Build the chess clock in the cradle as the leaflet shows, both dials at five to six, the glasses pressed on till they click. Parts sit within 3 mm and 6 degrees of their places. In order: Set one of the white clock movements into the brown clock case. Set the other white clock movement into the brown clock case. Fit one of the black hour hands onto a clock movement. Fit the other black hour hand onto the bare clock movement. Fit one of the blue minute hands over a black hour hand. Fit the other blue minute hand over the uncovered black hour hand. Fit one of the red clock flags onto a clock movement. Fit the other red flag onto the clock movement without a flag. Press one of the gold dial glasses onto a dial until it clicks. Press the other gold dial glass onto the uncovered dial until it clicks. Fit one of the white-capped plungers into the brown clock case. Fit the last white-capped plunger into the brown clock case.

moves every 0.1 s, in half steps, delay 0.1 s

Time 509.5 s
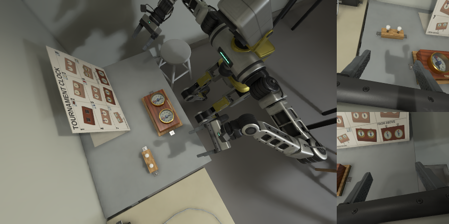C571 R464658400435557450440500580087e522647492 L531658268422557476471500596087e640648261

B512500540
R500500496 L502500499500498500500 B516501553
B519501562
B520501568
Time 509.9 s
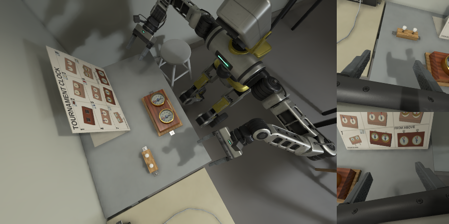C571 R458658375443557441428500570087e501647476 L545658256427557464456500590087e653648265

B520501572
R500500500 B521502572
B520502568
B518501562
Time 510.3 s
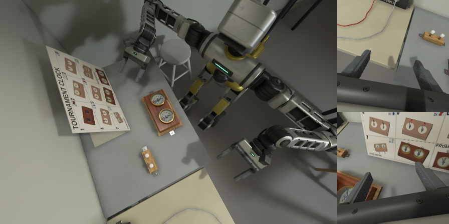C571 R456658340457557430415500553087e477647448 L566658242436558449438500578087e670648275

B515501553
B512500542
B508500528
R499500503 L498500501 B504500514
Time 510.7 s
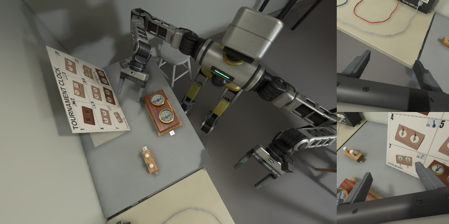C571 R458658319467557425409500541087e465647428 L580658236444558441428500569087e679648283

R499500506
L498500501
hold
hold
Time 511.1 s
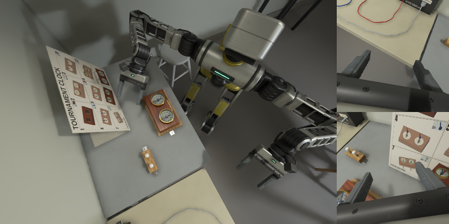C571 R458658319467557425409500540087e465647428 L581658236444558440427500569087e679648283

R507502484498496501500
R513506464496492500460
R519510444494486501460
R526512428491480501465
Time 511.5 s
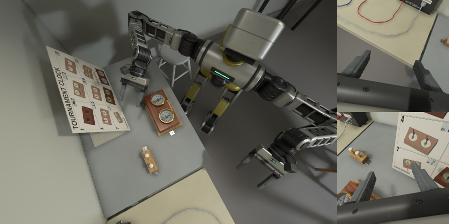C571 R460659313470555422407501536057e463647426 L581658236444558440427500569087e679648283

R533516412488474500500
R538516401487468501500
R540518398485466502500
R539520399485466502500e483496423
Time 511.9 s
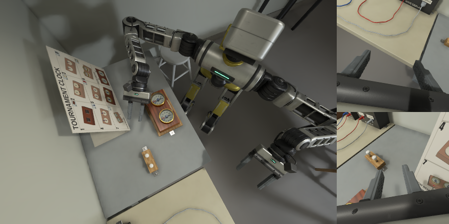C571 R469663291490547412401502513038e457645409 L581658236444558440427500569087e679648283

R538522401485466502500e488496423
R538524406485468502500
R532530419487472501500
R523532434491478501500
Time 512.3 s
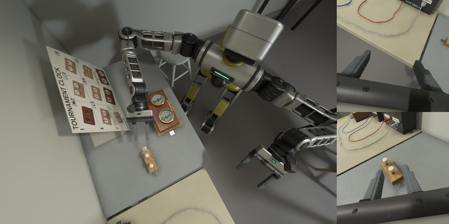C571 R477669271511538408401501489038e455645392 L581658236444558440427500569087e679648282

R515530456493486500500
R509526473494490501500
R503516486
hold
